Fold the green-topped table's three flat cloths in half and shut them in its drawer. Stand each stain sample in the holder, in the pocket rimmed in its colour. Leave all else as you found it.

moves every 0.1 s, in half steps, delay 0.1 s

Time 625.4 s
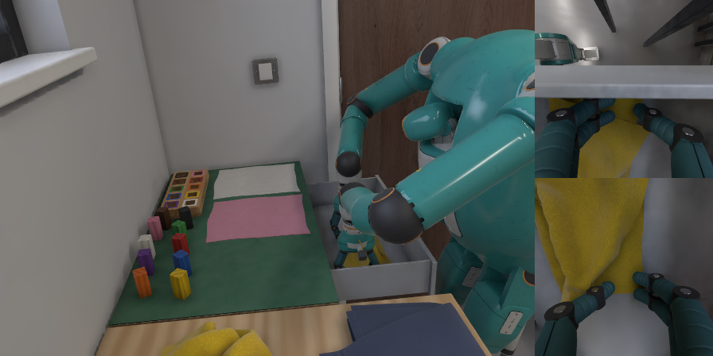C524 R545679530499600500400499503022t500480645i512519647m488519647e567600599 L542679479503600500400503502022t500520645i512481646m488482646e545593410

R500506500 L500506500
R500506500 L500506500
R500506500 L500506500
Rt500499500i500501500 L502506499
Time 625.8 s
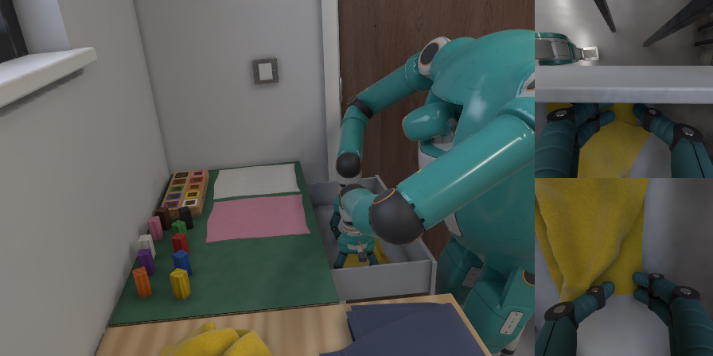C524 R545679530499600500400499503021t500480645i512518646m488519647e567600598 L542679479503600500400503502021t500519645i512481646m488482646e545594410

L502506499
Rt500499501 Lt500501501
Ri500502501
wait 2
Rt500503500i500497500m500496500 Lt500498501i500503500m500504500
Rt500504500i500496500m500495500 Lt500497500i500504500
Rt500504500i500496500 Lt500496500m500505500
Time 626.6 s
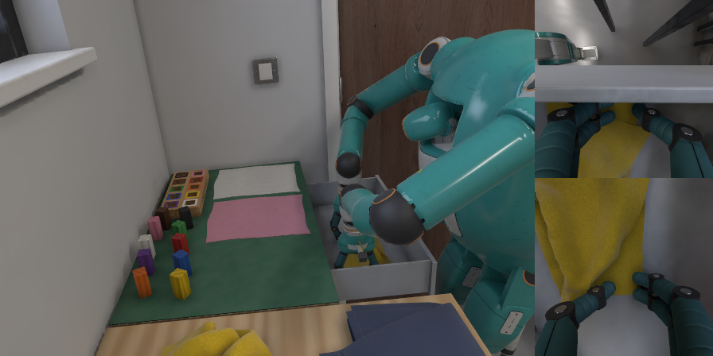C524 R545679530499600500400499503018t500482645i512517646m488517646e567600598 L542680479503600500400503502018t500518645i512483646m488483646e545594410

Rt500504500i500496500m500496500 Lt500496500i500504500m500505500
Rt500504500i500496500m500496500 Lt500497501i500504500m500504500
Rt500504500m500496500 Lt500497501m500504500
Rt500504501i500497501m500496501 Lt500497501i500504500m500504500
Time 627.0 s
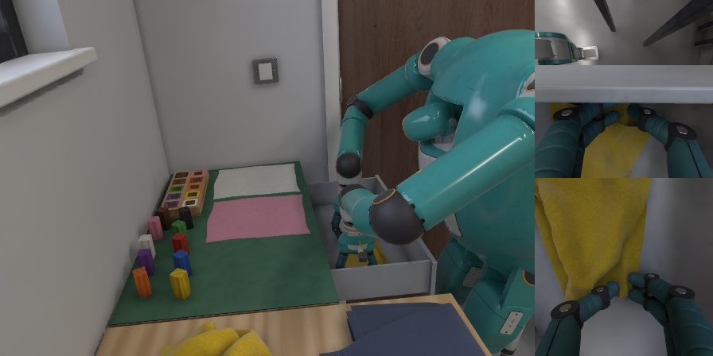C524 R545679530499600500400499503009t500486645i512513646m488512646e567600598 L542680479503600500400503502008t500513644i512487646m488488646e545594410

Rt500504501i500497501m500496501 Lt500497501i500504501m500504501
Rt500504500i500496500m500496500 Lt500497501i500504501m500504501
Rt500506500i500495500m500495500 Lt500497501i500505500m500505500
R499504503t500506500i500495500m500494500 Lt500496501i500506500m500506500
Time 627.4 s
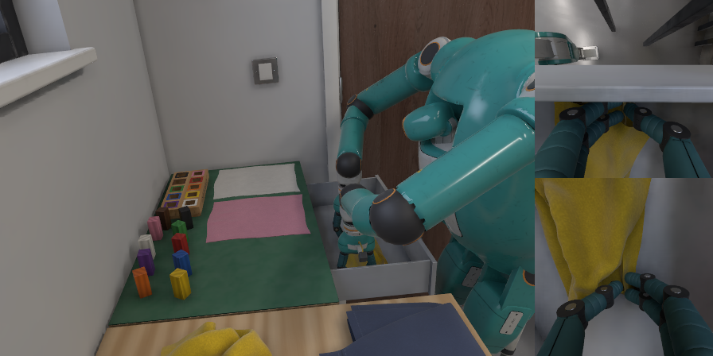C524 R545679530499600500400499503000t500491646i512508646m488507647e567600598 L542679479503600500400503502000t500508645i512491647m488493647e545594410

Rt500506500i500496500 Lt500499500i500506500m500506500
R499506503t500502499i500494500m500494499 Lt500500499i500507499m500504499
Ri500493499m500497498 L501506497t500494497i500505497m500505497
Rt500505498i500498499m500496498 Lt500487494i500509495m500509495
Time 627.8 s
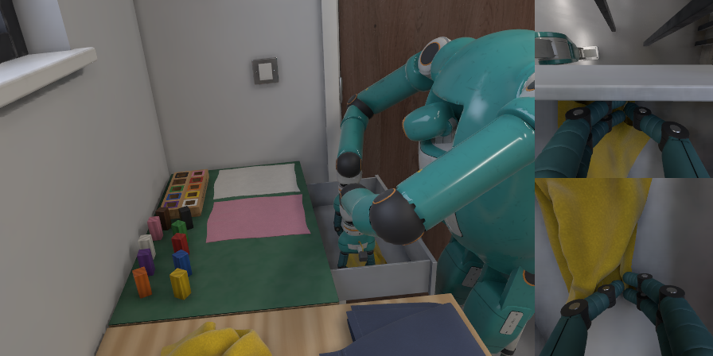C524 R545679530499600500400499503000t500491647i512506648m488506648e567600598 L542679480503600500400503502000t500509646i512495648m488495647e545594410

R501506502t500512496i500494497m500492497 Lt500481491i500513493m500514493
R501504502t500518492i500490495m500488495 Lt500480491i500514493m500515493
Rt500521489i500486493m500485493 Lt500481491
L499506498
hold
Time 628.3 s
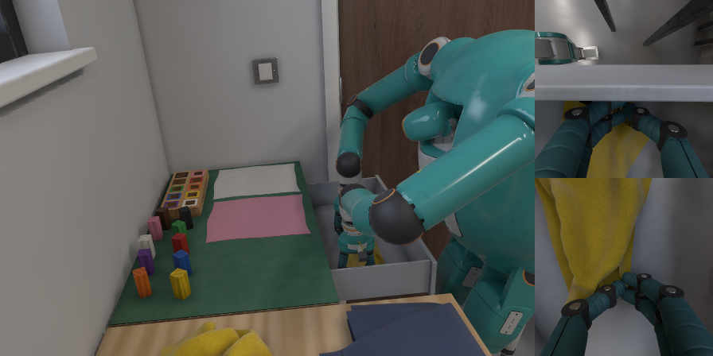C524 R545679530499600500400499503000t500493646i512506647m488503647e567600598 L542679480503600500400503502000t500506645i512495647m488496647e545594410

R499504503 L501506497
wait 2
R499502503 L501504497
R499500503 L501502497
R499496503 L501498497
R499492503 L499494498
R498488501 L499488498
R498486501 L499486498
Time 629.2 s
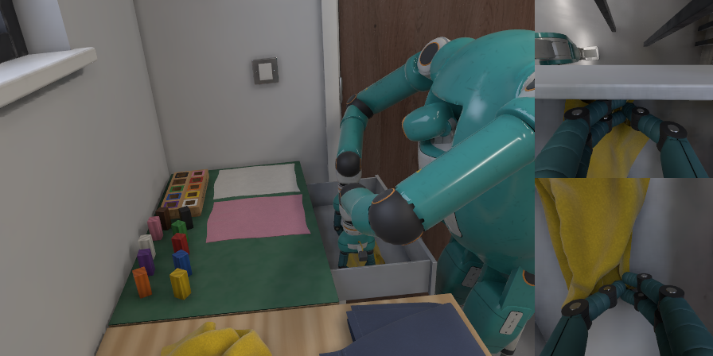C524 R545678530499600500400499503000t500494646i512506647m488502646e567600599 L542679479503600500400503502000t500506646i512495647m488496647e545594410

R500486500 L497486499
R500486500 L497486499
R498486501 L499484498
R498486501 L499486498
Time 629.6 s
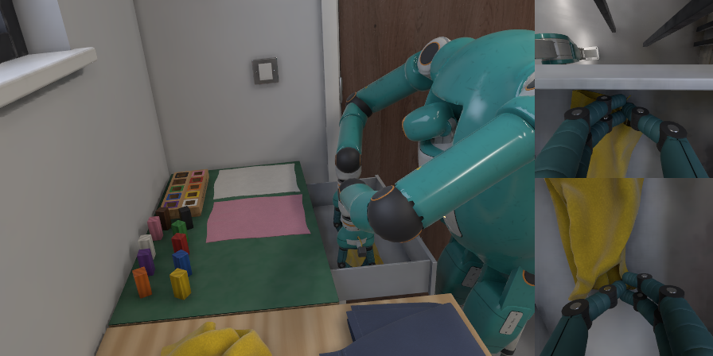C524 R545675530499600500400499503000t500494646i512506647m488501646e566598599 L542676479503600500400503502000t500506646i512495647m488496647e544592409

R500488500 L499488498
R500490500 L500492500
R501492502 L500494500
L500496500
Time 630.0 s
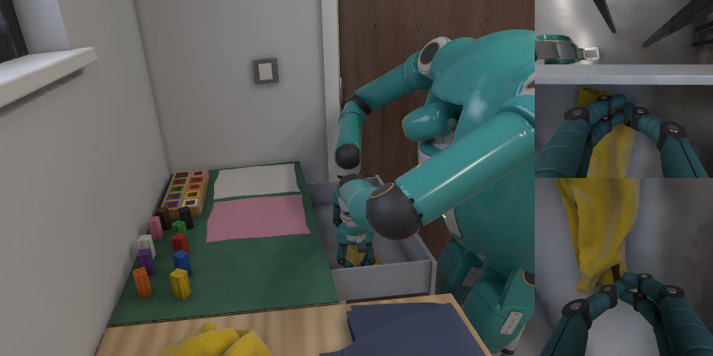C524 R544672530499600500400499503000t500494646i512506647m488501646e566597599 L541673479503600500400503502000t500506646i512495647m488496647e544591408

R500500500
hold
R500500500
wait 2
R498496501 L500496500
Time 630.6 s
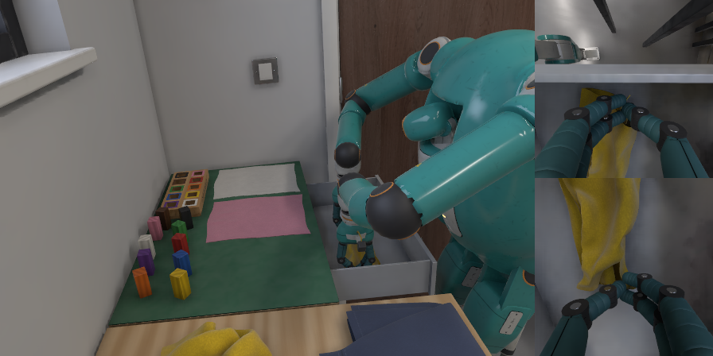C524 R544671530499600500400499503000t500494646i512506647m488501646e566597600 L541672479503600500400503502000t500506646i512495647m488496647e544590408

R497492499 L500490500
R496484500498498501500 L499484498501500502500
R495480498 L501480497502498504500
R493472499501496502500 L501472497500496504500
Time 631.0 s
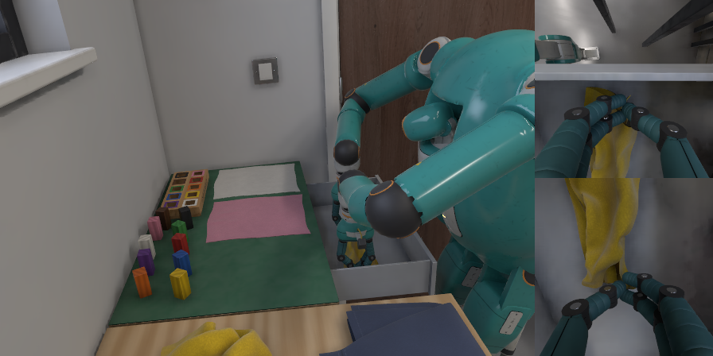C524 R544669530499600499400499502000t500494646i512506647m488501646e565596600 L541670479502600500400502502000t500506646i512495647m488496647e543589408

R490468498501496502500 L501466497499496503500
R488460497501496502500 L499458498499496503500
R488456497500494500500 L498454496500496504500
R486450497500494500500 L498450496500496504500
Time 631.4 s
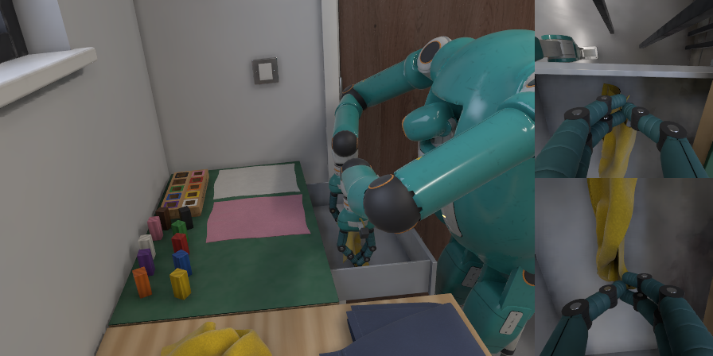C524 R541661529498600500400498499000t500494646i512506647m488501646e563593600 L541662479500600500400500499000t500506646i512495647m488496647e542586406

R488450497499496503500 L500450496500496504500
R486450497 L497448497500496504500
R488450498501498502500 L495448498
R488448498501498502500 L493450499499500503500
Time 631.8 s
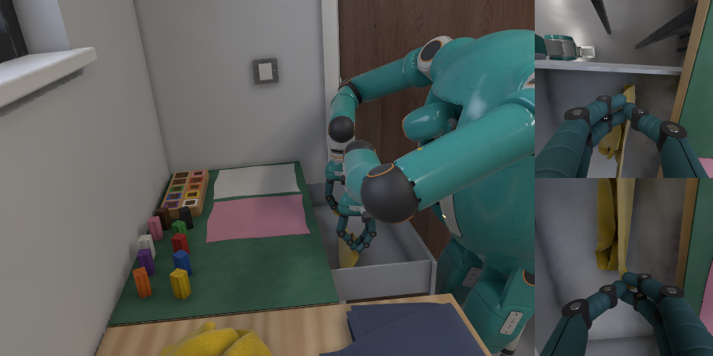C524 R538651528496600499400496496000t500494646i512506647m488501646e561587601 L540651478496600500400496496000t500506646i512495647m488496647e541580404

R492448497499498503500e486468502 L492450497500500504500e491462495
R490448498500500504500 L492448497
R490450498 L490448498499500503500
R490450498501500502500 L490450498499500503500
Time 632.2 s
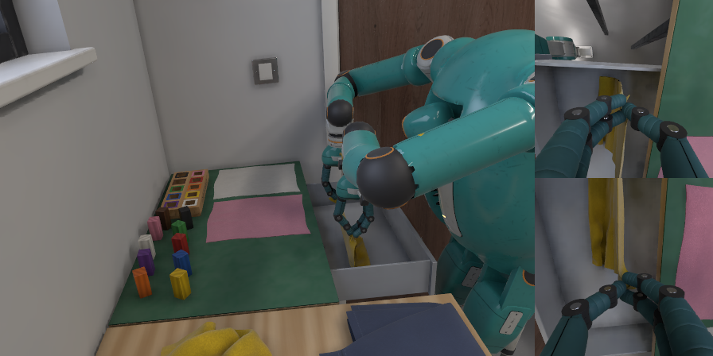C524 R536639528493600499400493496000t500494646i512506647m488501646e558581601 L539639477493600500400493496000t500506646i512495647m488496647e539573403

R490448498499500503500 L490450498
R490448498500500504500 L490448498501500502500
R490450498 L490448498500500504500
R490450498501500502500 L492450497
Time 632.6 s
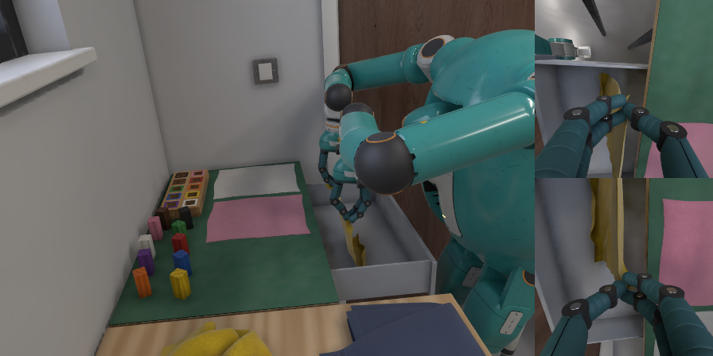C524 R534628527491600499401491495000t500494646i512506647m488501646e555575601 L536628477491600500400491496000t500506646i512495647m488496647e538566402

R492454497499500503500 L493454499499500503500
R493460499499500503500 L493460499
R493466499501500502500 L493466499501500502500
R493472499501500502500 L495472498501500502500
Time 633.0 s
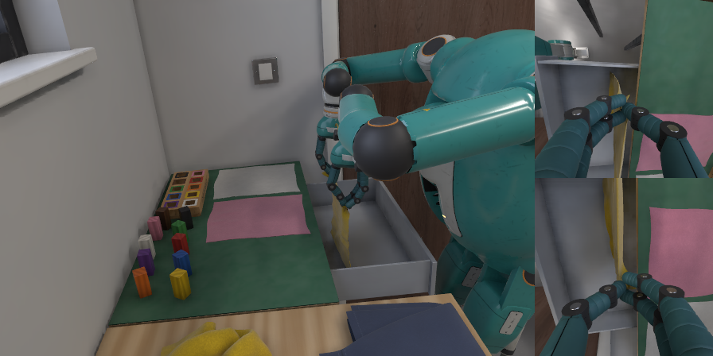C524 R532619527489599499401489496000t500494646i512506647m488501646e553570600 L535619476489599500401489496000t500506646i512495647m488496647e537560402

R496478500 L495478498
R498484501 L497484499
R498490501 L498490501
hold
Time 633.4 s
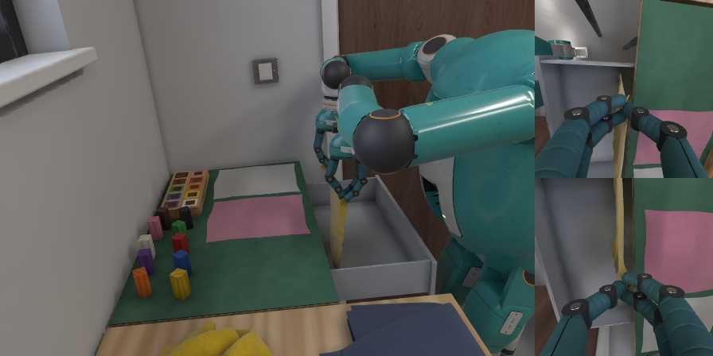C524 R532615527488599499401488495000t500494646i512506647m488501646e552568600 L534615476489599500401489496000t500506646i512495647m488496647e537557402

hold
R500500500
hold
hold
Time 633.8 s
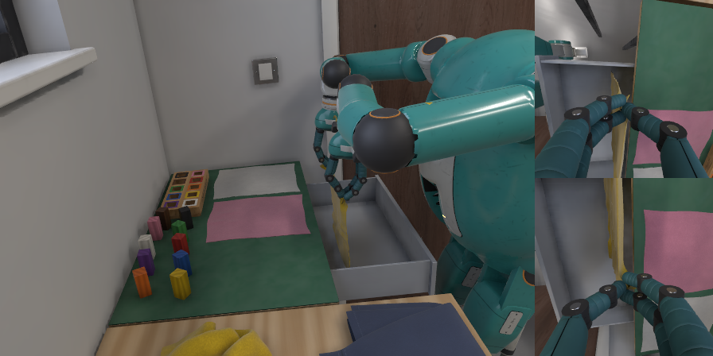C524 R531614527488599499401488496000t500494646i512506647m488501646e552567600 L534614476489599500401489496000t500506646i512495647m488496647e537557402

hold
hold
hold
hold
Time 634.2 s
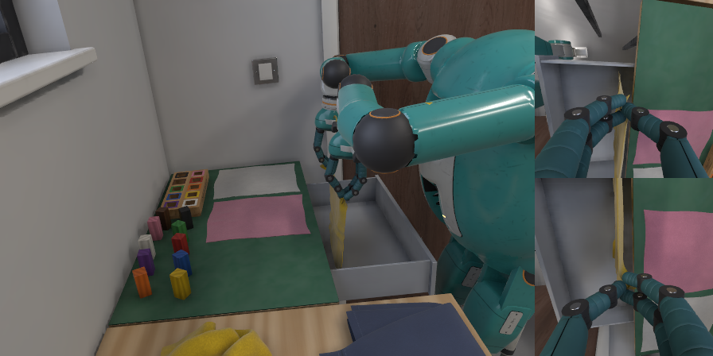C524 R531614527488599499401488495000t500494646i512506647m488501646e552567600 L534614476489599500401489496000t500506646i512495647m488496647e537557402

hold
hold
hold
hold
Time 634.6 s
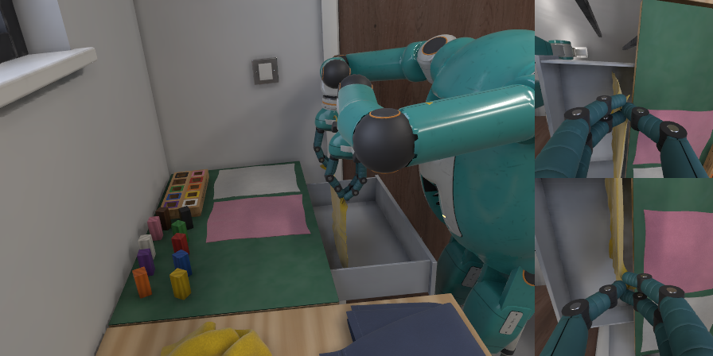C524 R531614527488599499401488495000t500494646i512506647m488501646e552567600 L534614476489599500401489496000t500506646i512495647m488496647e537557402

hold
hold
hold
hold
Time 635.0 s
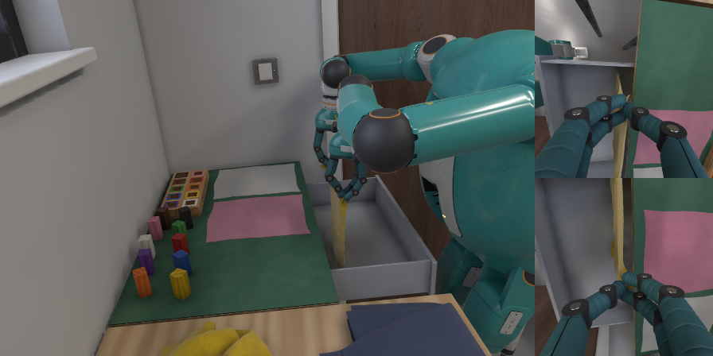C524 R531614527488599499401488495000t500494646i512506647m488501646e552567600 L534614476489599500401489496000t500506646i512495647m488496647e537557402

hold
hold
hold
hold
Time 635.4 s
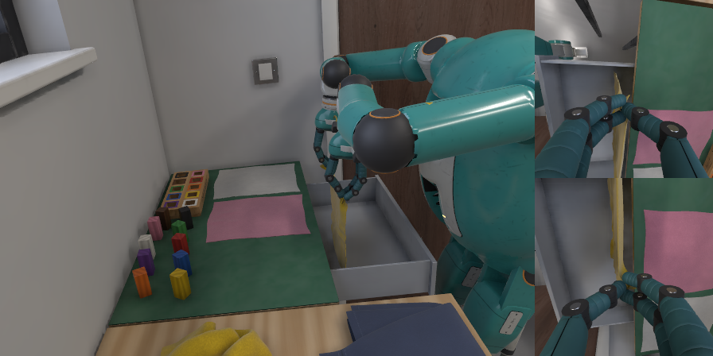C524 R531614527488599499401488495000t500494646i512506647m488501646e552567600 L534614476489599500401489496000t500506646i512495647m488496647e537557402

hold
hold
hold
hold
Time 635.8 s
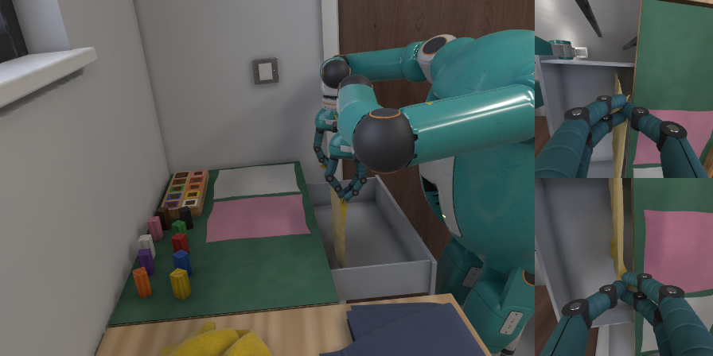C524 R531614527488599499401488495000t500494646i512506647m488501646e552567600 L534614476489599500401489496000t500506646i512495647m488496647e537557402

hold
hold
R496500500 L496500500
R491502499 L491502499
R486504497500500496500 L487504499499500498500
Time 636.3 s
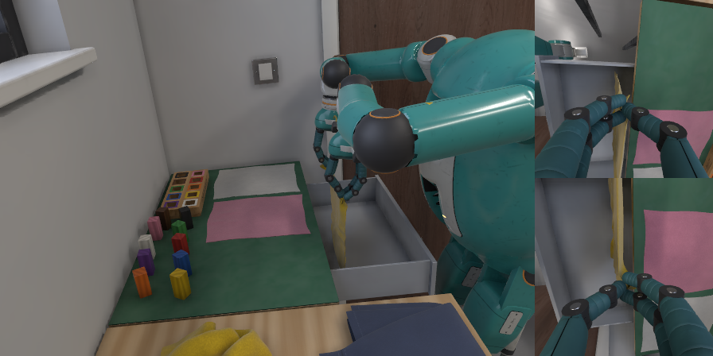C524 R531614527488599499401488496000t500494646i512506647m488501646e552567600 L533614476489599500401489496000t500506646i512495647m488496647e537557402

R486504497501500493500 L484504498499498494500
R490508498501500493500 L488508498499498494500
R497512499501500493500 L497512499499500494500
R512518502501500493500 L513516501501500491500
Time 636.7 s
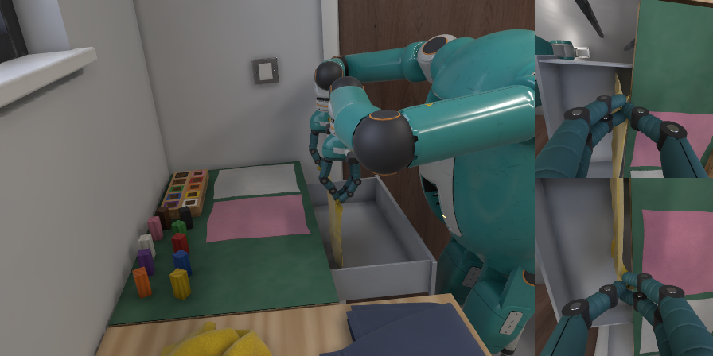C524 R529615526492600500400492495000t500494646i512506647m488501646e551568598 L531616476492600499400492495000t500506646i512495647m488496647e537558402

R524520501499500492500 L525520502501500491500
R530522500499500492500 L531522502501500491500
R531522502501500491500 L530522500501500491500
R529524501501500491500 L529524501501500491500
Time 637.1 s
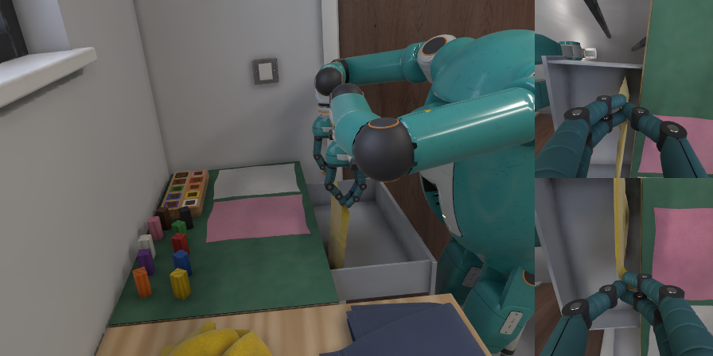C524 R533620526498600500400498495000t500494646i512506647m488501646e552571599 L535620476498600500400498495000t500506646i512495647m488496647e538561402

R527524502501500491500 L529526501501500493500
R529526501501500493500 L529526501499500494500
R529526501499500494500 L526526500499500494500
R526526500499500494500 L526526500501500493500
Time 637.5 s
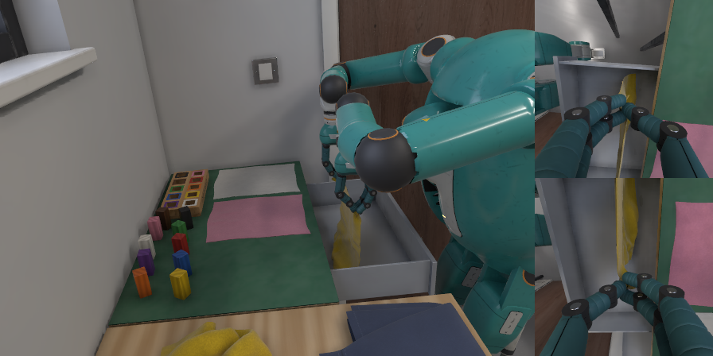C524 R539625527504600501400504496000t500494646i512506647m488501646e553574599 L541625476504600500400504495000t500506646i512495647m488496647e538565402

R527528502501500493500 L527528502501500493500
R527526502501500493500 L527528502499500494500
R527526502499500492500 L526526500499500492500
R527526502499500494500 L526524500501500491500
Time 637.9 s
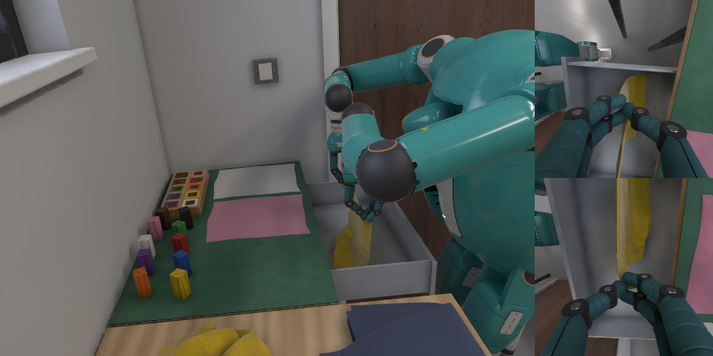C524 R544630527508600501400509496000t500494646i512506647m488501646e555577600 L547630477508600500400508495000t500506646i512495647m488497647e539570402

R527528502499500494500 L527526502501500493500
R526526500501500493500 L527528502499500494500
R526526500501500493500 L526528500499500494500
R527526502499500494500 L526526500501500493500e503516501
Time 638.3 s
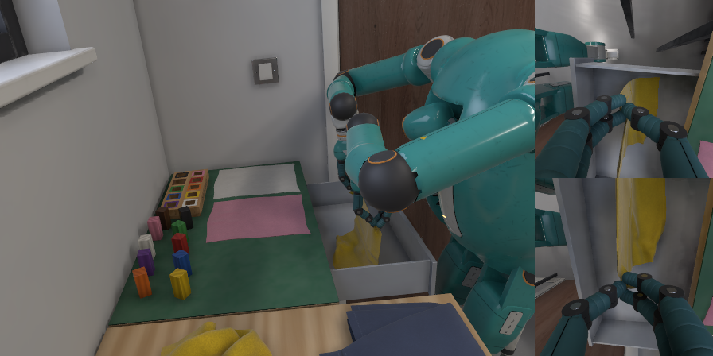C524 R550635527514599500401514496000t500494646i512506647m488501646e557581600 L552635477513599501401513495000t500506646i512495647m488497647e540574403

R527526502499500494500 L527526502501500493500e503514501
R527526502501500493500 L527526502499500494500
R527526502501500493500 L526526500499500494500
R527528502499500492500 L528528499501500493500
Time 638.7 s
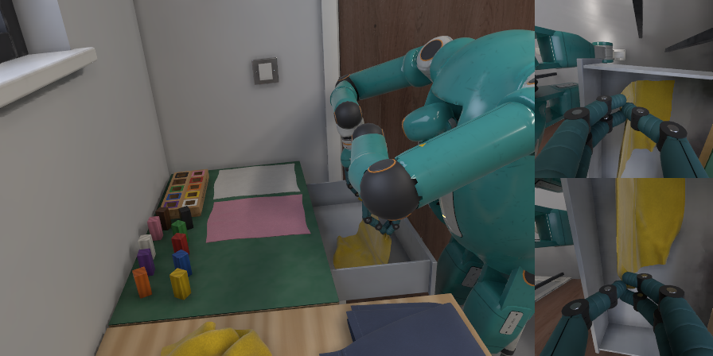C524 R557642527519598501402519496000t500494646i512506647m488501646e558585600 L559642477519598501402519495000t500506646i512495647m488497647e540578403

R527526502499500494500 L527526502501500493500
R524524501499500494500 L524524501499500494500
R522522500499500494500 L520522500499500494500
R518518501500500496500 L517518499
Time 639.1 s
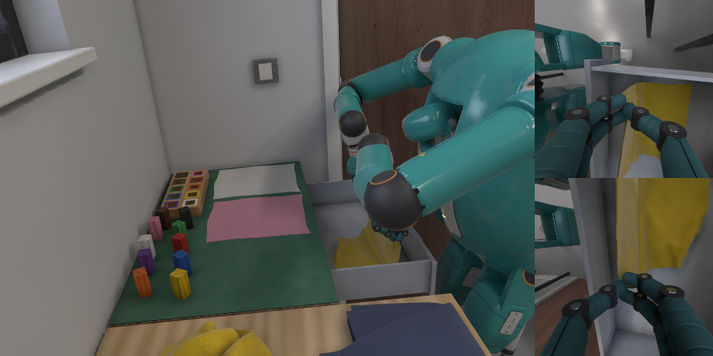C524 R563647528524597501403524496000t500494646i512506647m488501646e561588601 L565647477524597501403524496000t500506646i512495647m488497647e542583403

R513514501501500497500 L513512501501500497500
R509508501 L509508501
R504506500 L506506499499500498500
R503502501499500498500
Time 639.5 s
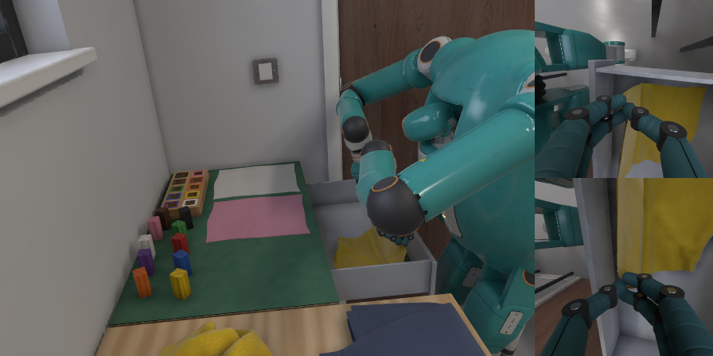C524 R566650528527596501404527496000t500494646i512506647m488501646e562590601 L568650478526597501404526496000t500506646i512495647m488497647e543586403

hold
hold
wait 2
R498498501 L497498499
R496494500501500502500 L494494501
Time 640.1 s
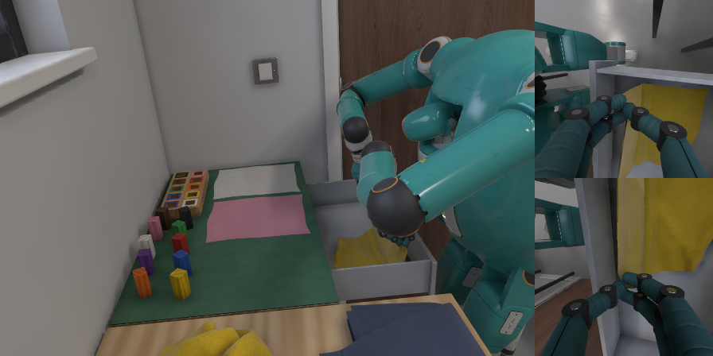C524 R566650528527596501404527496000t500494646i512506647m488501646e563590601 L568651478527596501404527496000t500506646i512495647m488497647e543586403

R489490500 L489490500501500502500
R487488499500500504500 L487488499500500504500
R482484499500500504500 L484484498500500504500
R480480500501500506500 L480478500500500504500
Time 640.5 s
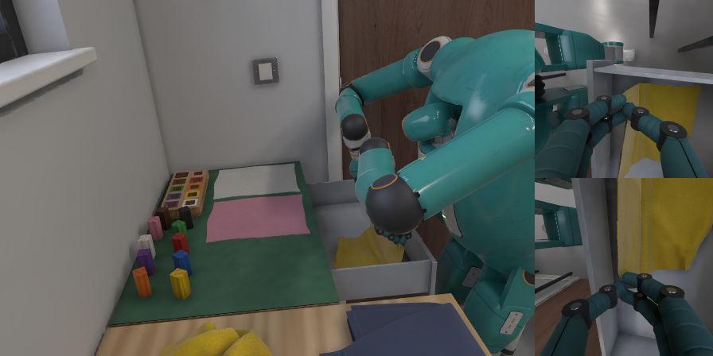C524 R564648528525597501403525496000t500494646i512506647m488501646e562589601 L566649477525597501403525496000t500506646i512495647m488497647e542584403

R476474499501500506500 L476474499501500506500
R473472498501500506500 L471472499501500506500
R471470499499500507500 L471472499499500507500
R470470500499500507500 L470470500499500509500
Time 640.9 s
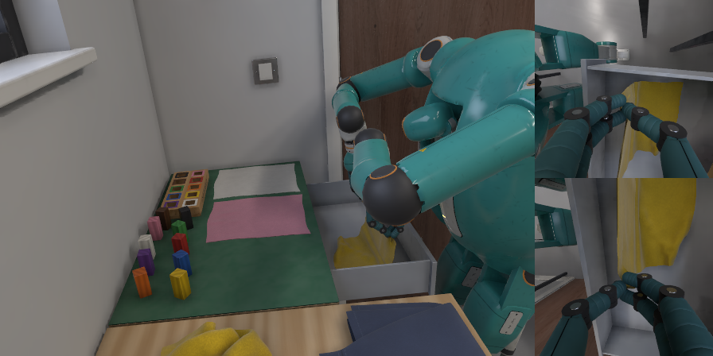C524 R558643527521598501402521496000t500494646i512506647m488501646e559586601 L560643477521598501402521495000t500506646i512495647m488497647e541580403

R470470500501500508500 L470470500499500509500
R469470498501500508500e486474497 L471470497501500506500
R471470497499500507500e487474499 L469470498501500506500
R471468499499500507500 L469468498499500509500
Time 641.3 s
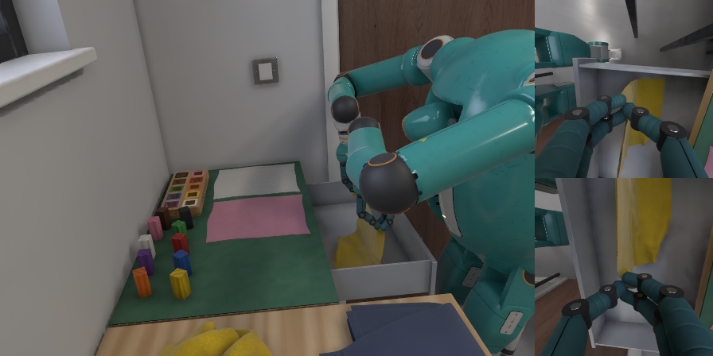C524 R551636527515599501401515496000t500494646i512506647m488501646e557581600 L554637477515599501401515495000t500506646i512495647m488497647e540575402

R470470500501500508500 L471470499499500507500
R467468499499500509500 L470468500499500509500
R471470497499500507500 L470470500499500507500
R471470499501500508500 L470470500499500507500
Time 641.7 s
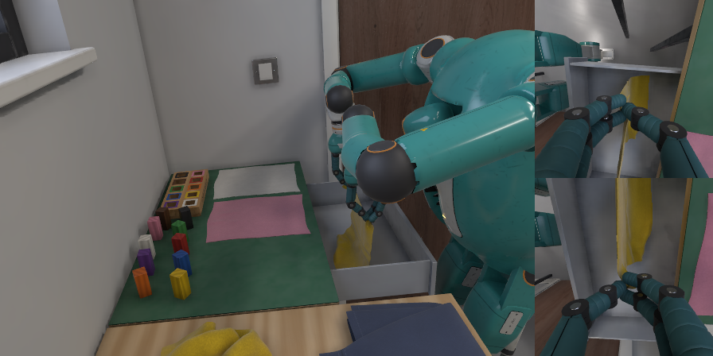C524 R545630527509600500400509496000t500494646i512506647m488501646e554577600 L547630477509600500401509495000t500506646i512495647m488497647e538569402

R470470500501500508500 L470470500501500508500
R470470500499500509500 L469470498501500508500
R469472498499500507500 L469472498499500507500
R467474499499500507500 L467474499499500507500
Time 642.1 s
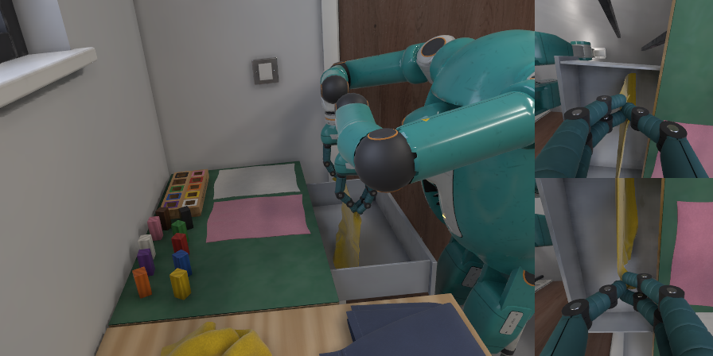C524 R538623527503600500400503496000t500494646i512506647m488501646e553573599 L540624476504600500400504495000t500506646i512495647m488497647e538564402

R465480500501500506500 L465478500499500509500
R465482500501500508500 L467482499501500508500
R471484497501498506500 L469484498501500506500
R475486498500500504500 L473486498500500504500
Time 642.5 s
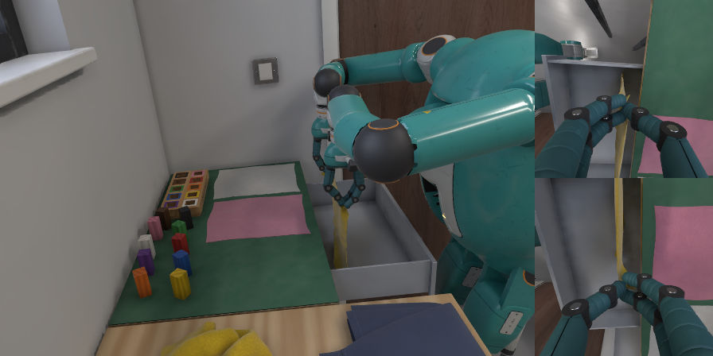C524 R532620526499600500400499496000t500494646i512506647m488501646e551570598 L534620476499600500400499495000t500506646i512495647m488497647e537561402

R478490500500500504500 L480490500500500504500
R483492501500500504500 L485494500
R489494500 L489496500
R493498499 L493496499499500503500
